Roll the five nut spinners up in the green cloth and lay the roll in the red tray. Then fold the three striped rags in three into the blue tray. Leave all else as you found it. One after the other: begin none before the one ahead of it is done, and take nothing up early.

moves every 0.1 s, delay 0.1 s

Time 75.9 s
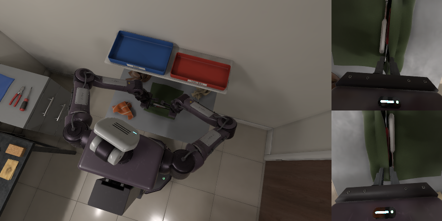C574 R511817344485598512529492595017e574715294 L474817357519598502471507405016e397709355

R502500506504500499500 L502500505504500499500
R502499506504500499500 L502500506504500499500
R502499507504500499500 L502499507504500499500e503498501
R502500507504500499500 L501499507504500499500e502497501
R502500508504500499500 L502499507504500498500
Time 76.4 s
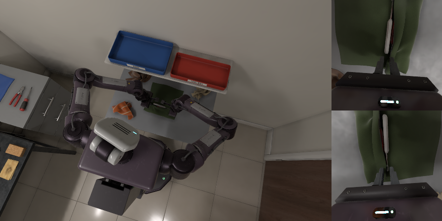C574 R513817348487597519529485594017e574715293 L475817361520598509471515405016e397708355

R502500507504500498500 L502499507505500498500
R502498508504500499500 L502497507505500498500
R502495507505500500500 L501494506504500497500
R501490505505499501500 L501489503504501496500
R500486501505499502500 L500486501503501496500
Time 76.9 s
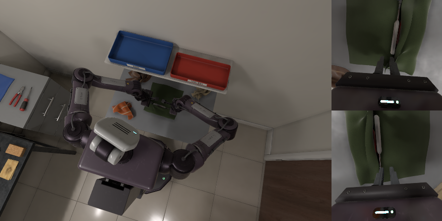C574 R514816353488596527529477593017e575715292 L476815365525595516472523407016e396708355

R500484500505499503500 L499486499502501496500
R499486499504499503500 L500488499501501496500
R499492499 L500493499
hold
R500499500
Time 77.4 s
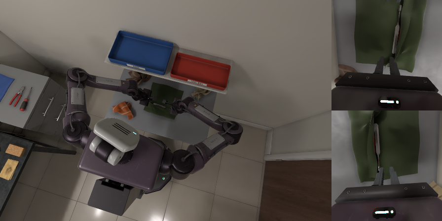C574 R514810353484593533528472592017e579713288 L476810365531593518472527408016e390705354

hold
R499499499500500500494 L500499499500500499494
R495500496499500501500 L503500494498500497500
R490501493497500502494 L507501488496501495500
R486502491495500503500e494501509 L510501483494502493500
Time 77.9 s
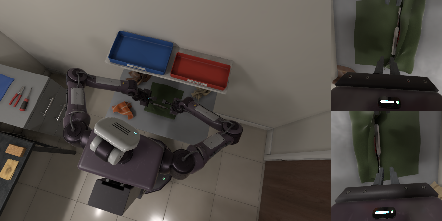C574 R513810352483593531528474592017e579713288 L477810363533593516472526407016e389706354

R484502489494500504500e494501509 L512501480492502492497
R483502488494499504497 L513501479492503491500
R482503488494499504500 L514501479492503491500e499507498
R486505490494500503500 L512503482492502493500
R490507492494500503500 L509506486492501495500
